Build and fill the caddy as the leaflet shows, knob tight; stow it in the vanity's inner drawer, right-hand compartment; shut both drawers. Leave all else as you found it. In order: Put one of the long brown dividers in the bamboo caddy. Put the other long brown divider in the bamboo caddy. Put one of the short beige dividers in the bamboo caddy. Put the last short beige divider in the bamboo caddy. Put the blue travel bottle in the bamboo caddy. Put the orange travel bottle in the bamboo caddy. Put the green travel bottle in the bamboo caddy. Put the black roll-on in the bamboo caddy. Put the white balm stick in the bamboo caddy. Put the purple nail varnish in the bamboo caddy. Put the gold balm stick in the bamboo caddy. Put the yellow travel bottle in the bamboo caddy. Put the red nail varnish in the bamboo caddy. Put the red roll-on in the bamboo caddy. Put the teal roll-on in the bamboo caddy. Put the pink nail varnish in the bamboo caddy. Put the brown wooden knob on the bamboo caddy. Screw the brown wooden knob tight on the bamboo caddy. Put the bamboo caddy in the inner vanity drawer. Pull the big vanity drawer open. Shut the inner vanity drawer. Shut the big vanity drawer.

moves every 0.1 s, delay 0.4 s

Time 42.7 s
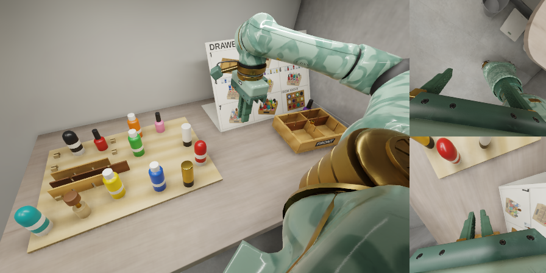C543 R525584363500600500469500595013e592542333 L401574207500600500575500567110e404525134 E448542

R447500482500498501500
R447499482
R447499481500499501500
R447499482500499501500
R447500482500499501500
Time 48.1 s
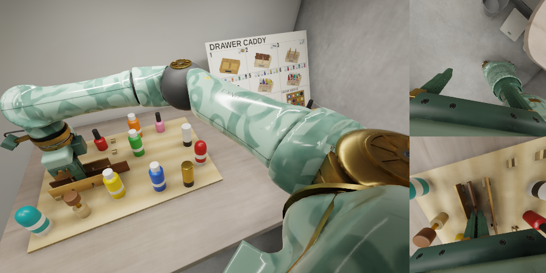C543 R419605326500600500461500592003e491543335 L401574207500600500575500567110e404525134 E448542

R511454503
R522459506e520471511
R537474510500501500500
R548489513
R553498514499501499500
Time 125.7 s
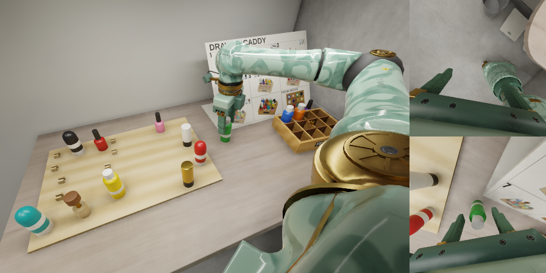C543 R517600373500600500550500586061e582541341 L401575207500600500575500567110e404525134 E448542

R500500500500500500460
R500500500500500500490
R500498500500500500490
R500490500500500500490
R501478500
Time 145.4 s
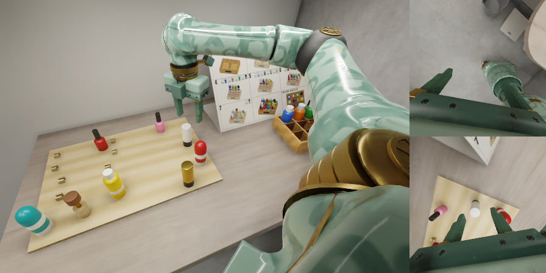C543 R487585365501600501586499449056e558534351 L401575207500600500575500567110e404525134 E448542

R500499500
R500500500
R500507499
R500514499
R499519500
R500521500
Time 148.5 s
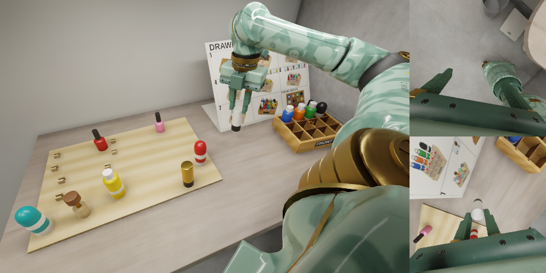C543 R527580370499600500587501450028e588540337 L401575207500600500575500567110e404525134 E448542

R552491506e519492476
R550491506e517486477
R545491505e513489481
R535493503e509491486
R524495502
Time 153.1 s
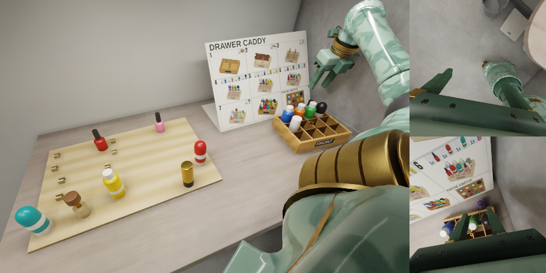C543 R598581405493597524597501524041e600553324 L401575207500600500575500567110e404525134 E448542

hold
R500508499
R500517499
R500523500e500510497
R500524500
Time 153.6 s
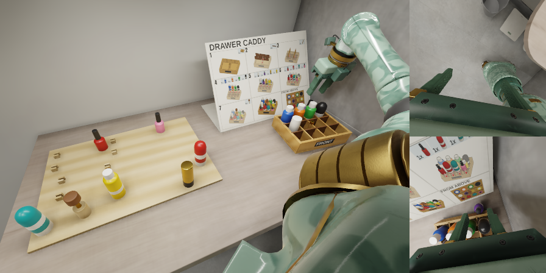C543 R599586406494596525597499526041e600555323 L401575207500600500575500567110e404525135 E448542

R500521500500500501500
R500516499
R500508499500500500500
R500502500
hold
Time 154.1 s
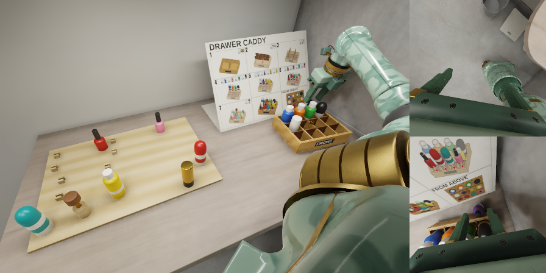C543 R599595406494597525597499526041e601558321 L401574207500600500575500567110e404525134 E448542

R500499500500500500460
hold
hold
hold
R500498500
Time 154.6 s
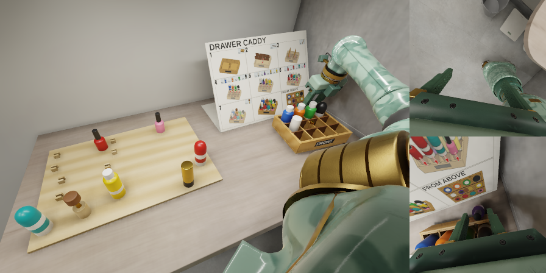C543 R599600406494597525597500526041e601559321 L401574207500600500575500567110e404525134 E448542

R500489500
R500478499
R500464499e498490506
R500454499e496487509
R498450495e498485506
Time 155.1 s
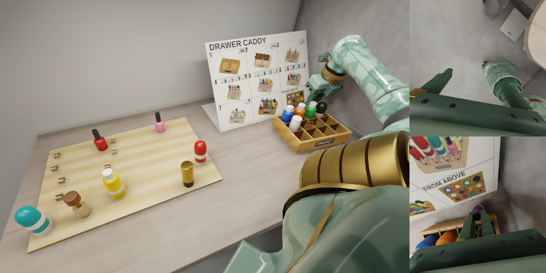C543 R599599406494597525597500526015e601559321 L401574207500600500575500567110e404525134 E448542

R494454487e502488500
R486470472e511499485
R480489457e519509470
R478498452e520511465
R478500455e517504469
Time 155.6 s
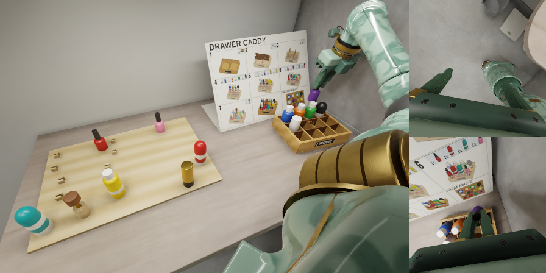C543 R598577404493596526597500526015e600553323 L401575207500600500575500567110e404525134 E448542

R482501464e513500475
R488501475e508500483
R494501486
hold
R499500499500500500500
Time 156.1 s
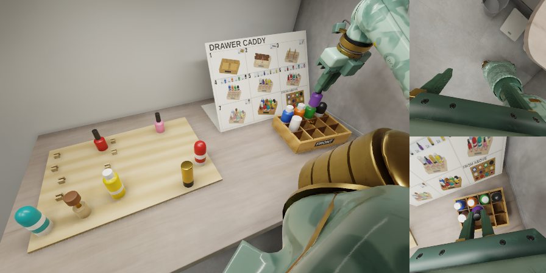C543 R588572383494596526597499526015e609555310 L401575207500600500575500567110e404525135 E448542

hold
hold
R501508500
R501517501
R501524501
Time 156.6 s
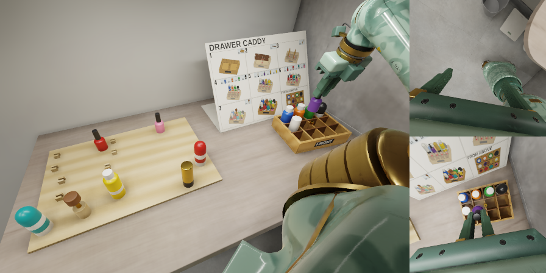C543 R585573378493597525597500526015e611556305 L401575207500600500575500567110e403525135 E448542

R501528500e496521495
R501530500e494524496
R500530500e495521494
R500527500e495519494
R500525499e495517494
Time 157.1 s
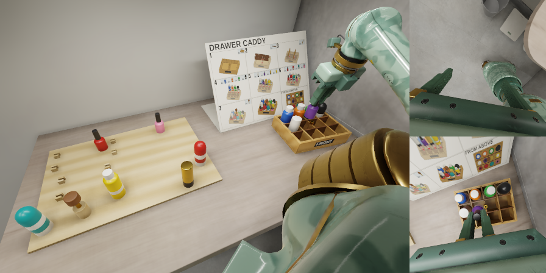C543 R586581378494597525597500526015e610560304 L401575207500600500575500567110e404525135 E448542

R500519499e495514496
R500513499
R500506500
hold
hold
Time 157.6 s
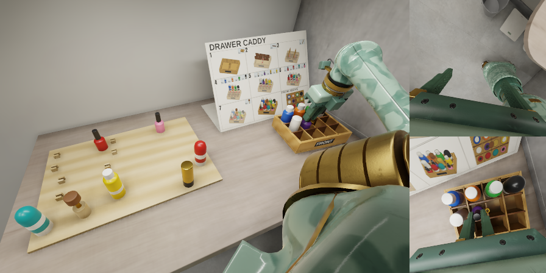C543 R586596378494597525597500526015e608571301 L401575207500600500575500567110e404525134 E448542

R501502500499500500510
R501502499499500500509
R501502499500500500500
R500499500
R500497500
R500489500
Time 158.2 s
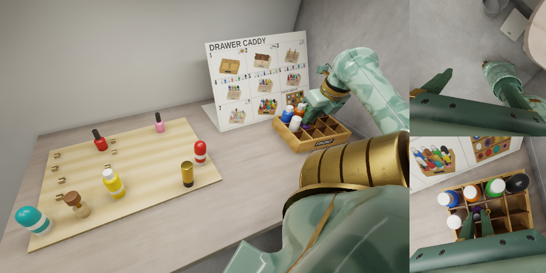C543 R585598379493597525597500526016e607573300 L401575207500600500575500567110e404525135 E448542

R500479499e504487505
R499465499e506479508
R494458497500500500532e508470509
R477469488498500500500e508471505
R461485479497500499500e505477504
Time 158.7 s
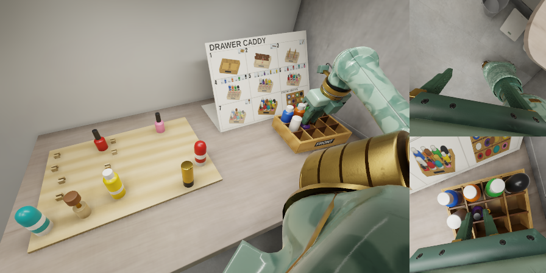C543 R586597378493597525597500526024e607572300 L401575207500600500575500567110e404525134 E448542

R454495475496500499500e503481505
R452499475496500499500e501482509
R450501474496500499500e498483513
R451501474496500500500e495483518
R451501474495500500500e490481524
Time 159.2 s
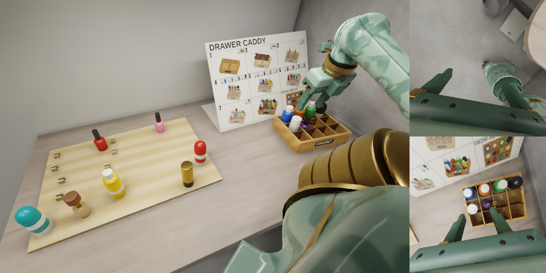C543 R576581373494597524597499526056e611559303 L401575207500600500575500567110e403525135 E448542

R451501473495499500500e488481527
R451501474496499500500e482484531
R451500474496500500500e477486535
R450500473496500500500
R451500474496500500500
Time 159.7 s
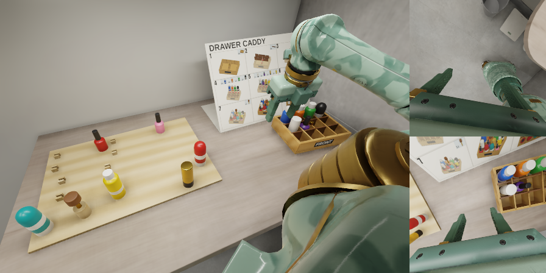C542 R550581360497599517597499525056e609549312 L401575207500600500575500567110e403525135 E448542

R451500474496500500500
R450500474496500500500
R450500474496500500500
R451499475496500500500
R453500475497500500500
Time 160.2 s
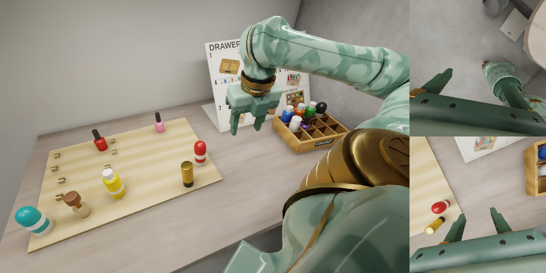C543 R524581345498600510597499526056e595541331 L401575207500600500575500567110e404525135 E448542

R457501477497500500500e448493518
R469507483497500500500e465496511
R483511492
R494509497
hold
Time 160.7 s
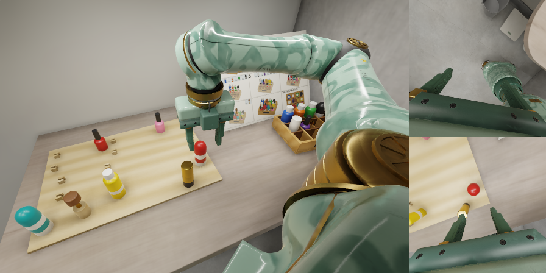C543 R497582331500600503597499526056e566538349 L401575207500600500575500567110e404525135 E448542

hold
hold
R500506499
R500514498
R501520498
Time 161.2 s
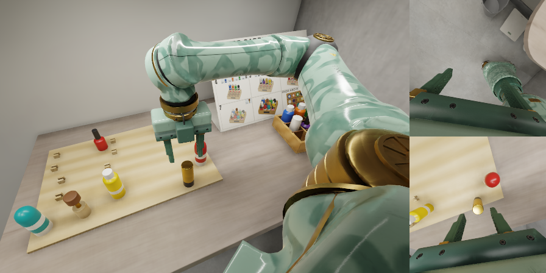C543 R489585326500600500597499526056e556537351 L401574207500600500575500567110e404524134 E448542

R501521499
R501519500
R501515500
R500508500
hold
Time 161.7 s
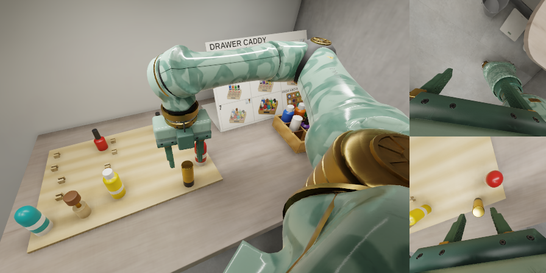C543 R489590326500600500597500526056e556539352 L401574207500600500575500567110e404524134 E448542

hold
R501499499500500500460
R501499499500500500460
R500499500500500500462
hold
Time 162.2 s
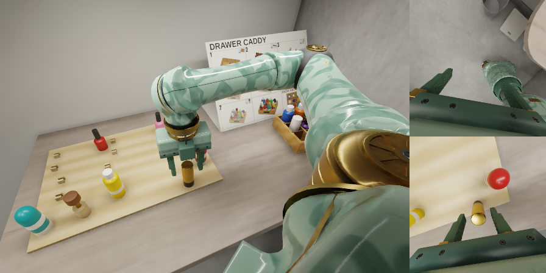C543 R489597326500600500597500526056e556542351 L401574207500600500575500567110e404524134 E448542

R500498500
R502490500
R505480502
R518476509
R533478516
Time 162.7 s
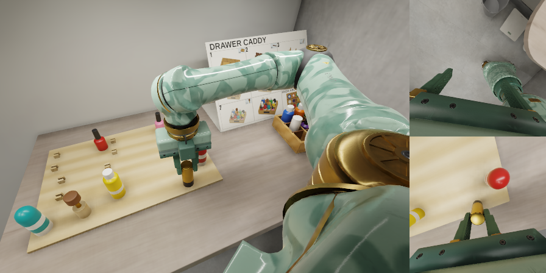C543 R489597326500600500597500526028e556542351 L401574207500600500575500567110e404524134 E448542

R543484521
R547489523
R549492524
R550493524
R550493525
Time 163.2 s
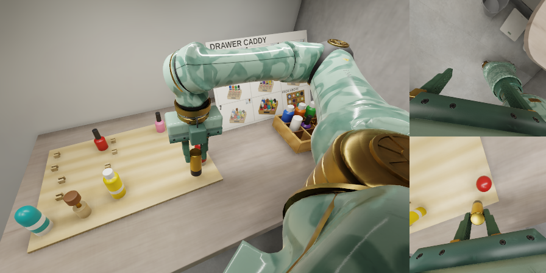C543 R496587330500600500597500526028e566539349 L401574207500600500575500567110e404524134 E448542

R550492525
R550492525
R550493525e525506470
R550493524e520507473
R550493524e516505476
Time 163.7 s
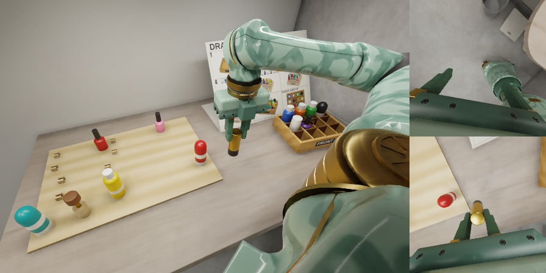C543 R522583343499600500597501526028e593540333 L401574207500600500575500567110e404525134 E448542

R549492525500500499500e512504481
R549492525e510498483
R550493525e508492486
R551492525e506492489
R551492525
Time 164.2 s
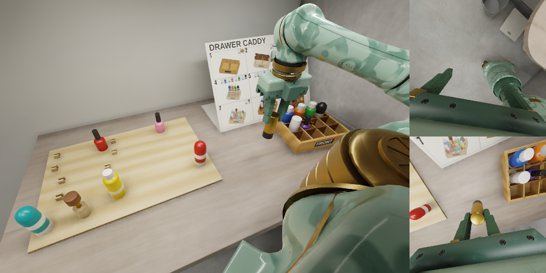C543 R548579356499600500597501526028e606543317 L401575207500600500575500567110e403525135 E448542

R550493525
R548493525
R545493523e497492506
R535494517e497490506
R524496511
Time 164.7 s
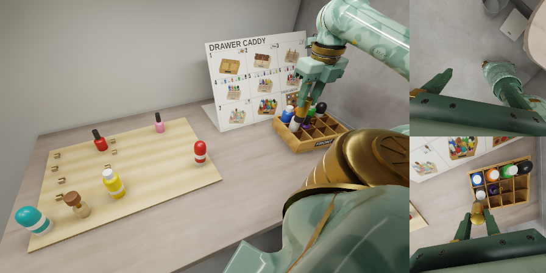C543 R575575370499600500597501526028e610541310 L401575207500600500575500567110e403525135 E448542

R513498506
hold
R501499501500500500500
R500499500
hold
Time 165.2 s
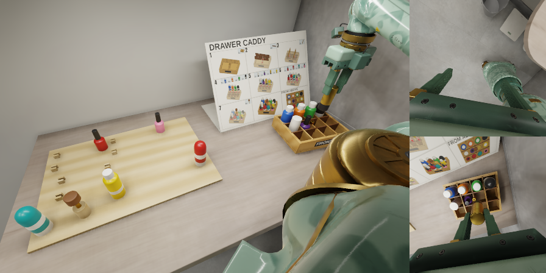C543 R596572380500600500597500526028e609538312 L401575207500600500575500567110e404525134 E448542

R500501500
R500508500
R500516500
R501523500
R501528501
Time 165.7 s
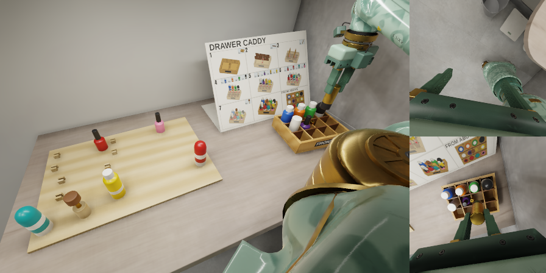C543 R597572381500600500597500526028e609538313 L401575207500600500575500567110e404525134 E448542

R501530500e501515498
R500530500e501516496
R500528500e500516498
R500524499
R500519499
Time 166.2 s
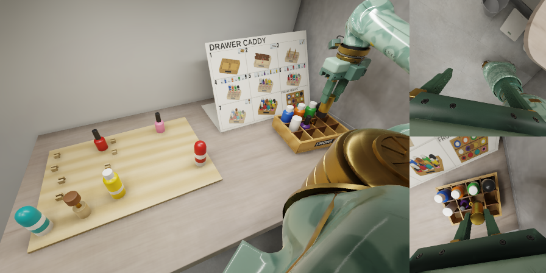C543 R597582381500600500597500526028e609542312 L401575207500600500575500567110e404525135 E448542

R500512500
R500506500
hold
hold
R500501500499500500510
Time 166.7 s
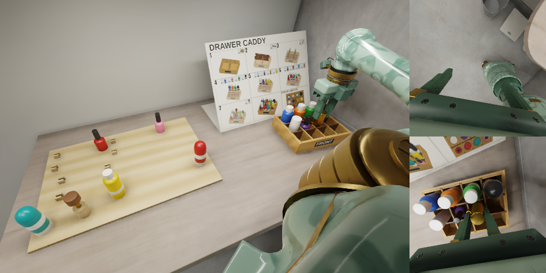C543 R597596381500600500597500526028e609549310 L401575207500600500575500567110e403525135 E448542

hold
R500499500
R500490499
R500478499
R499465499e500487502
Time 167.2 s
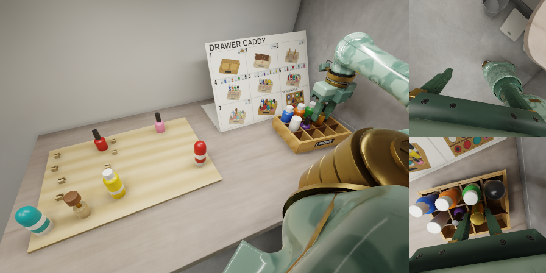C543 R597598381500600500597499526038e609550310 L401575207500600500575500567110e404525135 E448542

R495458498500500500523e499484504
R480468492500499500500e501485499
R463482484500498500500e502488497
R453493480500498500500e501491498
R450498479499498500500e500493500
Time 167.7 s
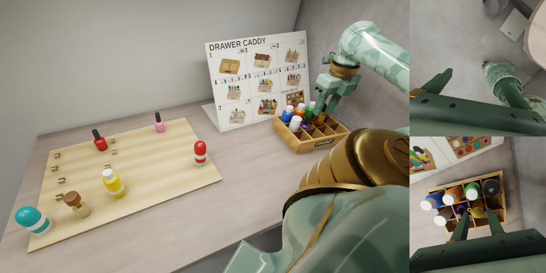C543 R596589381500600500597500526038e610546311 L401575207500600500575500567110e403525135 E448542

R450500479499497501500e498494504
R450500479499497501500e496494508
R450501479e494494511
R449501479500498501500e491494515
R449500479500497501500e488496519
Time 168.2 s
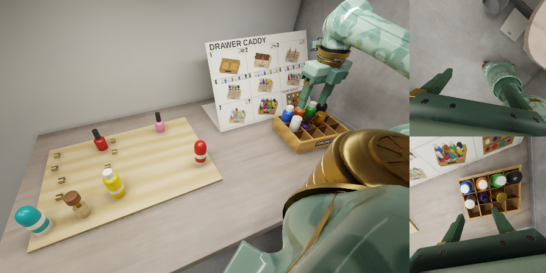C543 R578579373501600501596499529061e610540310 L401574207500600500575500567110e404524135 E448542

R449500478499497501500e484497524
R450500479499497500500e481499527
R450500479500497500500e477500529
R449500479e472501531
R450500479500498501500e468504532
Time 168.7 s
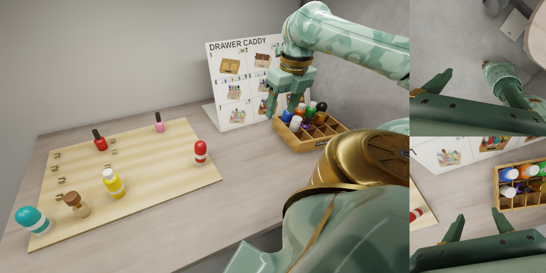C543 R550580362501600501594499533061e606537317 L401574207500600500575500567110e404525135 E448542

R450500479500497501500
R450499480500497501500
R450500480499498501500
R450500479499498501500
R450500479500497501500
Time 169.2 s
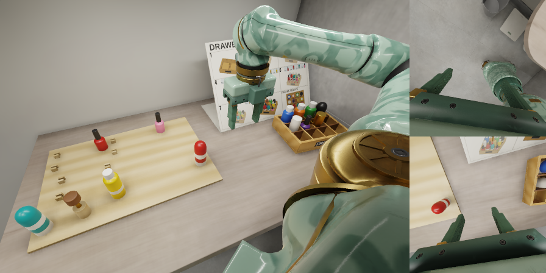C543 R523580351501600501593499538061e592537334 L401575207500600500575500567110e404525135 E448542

R450499479500497501500
R450499479500498501500
R450500480500497501500
R451500480500497501500
R451499480500497501500
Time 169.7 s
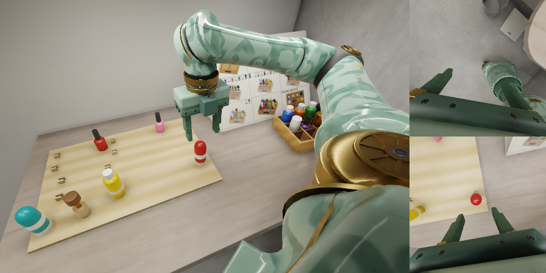C543 R496580340501600500591499542061e565541349 L401575207500600500575500567110e404525135 E448542

R450499479
R451500480500498501500
R452500481500497501500
R456501482e455503486
R470507488500499501500e470509489
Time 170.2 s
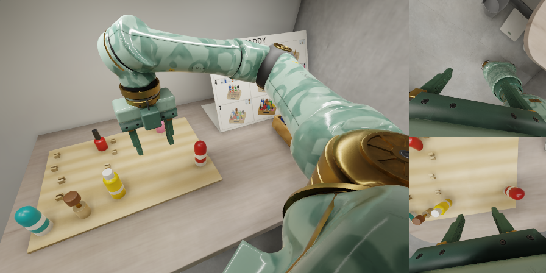C543 R469580328501600500589499547061e534542353 L401575207500600500575500567110e404525135 E448542

R485512494500499501500
R495509499
R499503500
hold
hold
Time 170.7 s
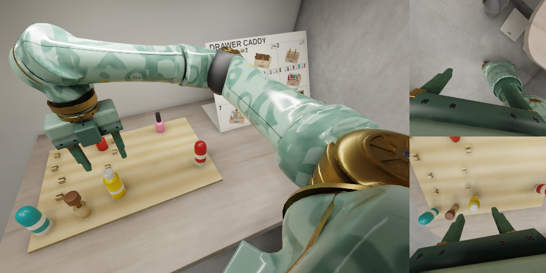C543 R446581319501600500587499549061e510542347 L401575207500600500575500567110e404525135 E448542

R500509500
R500519499
R500526499
R501529500
R501524500
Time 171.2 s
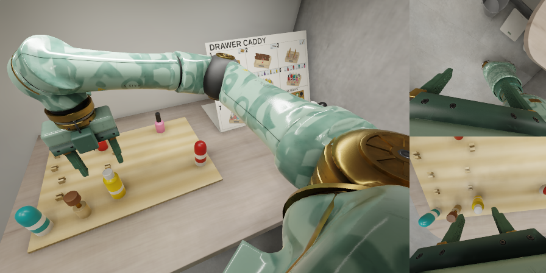C543 R444584318500600500587500550061e509544346 L401575207500600500575500567110e404525135 E448542

R501518500e502516498
R501510500e500511498
hold
R500499499
R500499499500500500460
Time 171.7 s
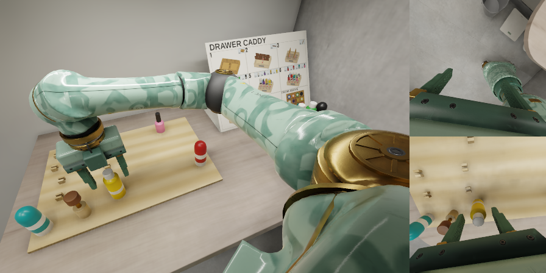C543 R444597318500600500587500550061e510553346 L401575207500600500575500567110e404525134 E448542

R500499500500500500460
R500499500500500500460
hold
hold
R501500500500500500460
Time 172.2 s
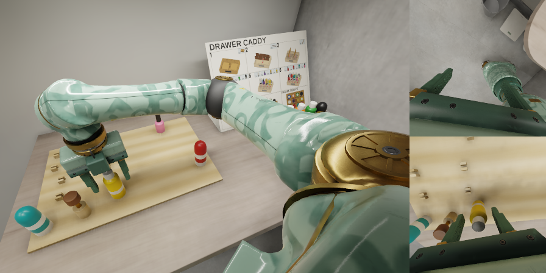C543 R444599318500600500587500550061e510556345 L401574207500600500575500567110e404525135 E448542

R501500500500500500490
R501500500500500500490
R501498500500500500490
R500490500
R500479500
R501465499
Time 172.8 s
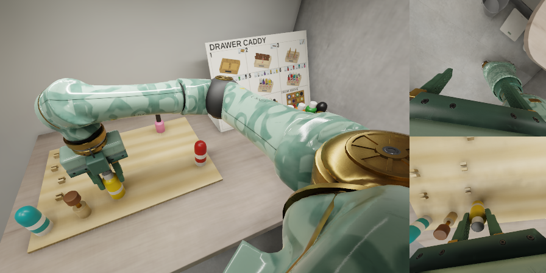C543 R444599318500600500587500550033e510556345 L401574207500600500575500567110e404525135 E448542

R503455500
R514455505500499500500e510469506
R528463511500497500500e523477509
R540478516500496499500e537487512
R548492519500496499500e546495512
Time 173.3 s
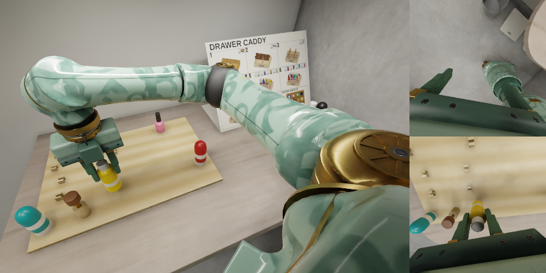C543 R444588318500600500587500550033e509549346 L401574207500600500575500567110e404525134 E448542

R551499520500496499500e551502510
R551500520500495499500
R552500520500495499500
R552500520500495499500
R552500521500495499500
